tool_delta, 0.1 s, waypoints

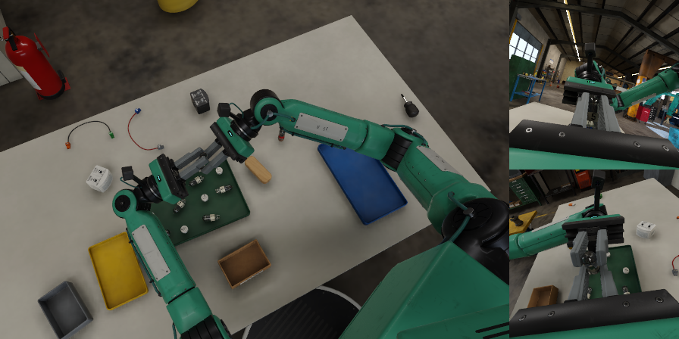R -97 861 379, -71 49 -51, -53 11 84, 18. L -102 821 382, 81 -37 45, 44 -13 -89, 18. Camera 1067, 3 92 39, 100 -3 0

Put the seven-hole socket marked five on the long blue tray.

R506500495500502500482 L491500492502498500483
